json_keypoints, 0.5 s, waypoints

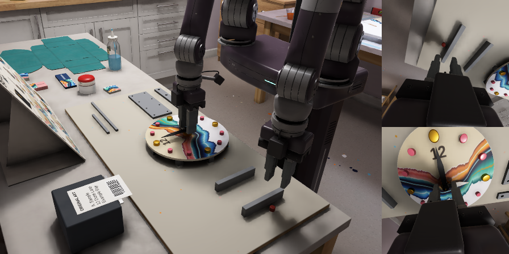R 391 3 67, 1 1 -100, -4 -100 -1, 30. L 368 321 91, 1 0 -100, 28 -96 0, 28. Base. Camera 862 685 562, -50 -70 -51, -83 56 3
{"right": {"points": [390.0, 2.1, 187.5, 391.9, 28.2, 67.7, 390.0, -21.7, 67.3]}, "left": {"points": [367.3, 320.9, 210.8, 374.8, 298.5, 90.8, 361.6, 344.2, 90.9]}, "base": [0.0, 0.0, 0.000]}

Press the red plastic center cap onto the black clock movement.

{"right": {"points": [400.6, -16.9, 237.5, 402.9, 28.6, 117.7, 400.7, -61.2, 117.3]}, "left": {"points": [376.0, 333.8, 200.8, 398.4, 323.7, 81.0, 356.1, 345.4, 80.7]}, "base": [0.2, 0.3, 0.000]}
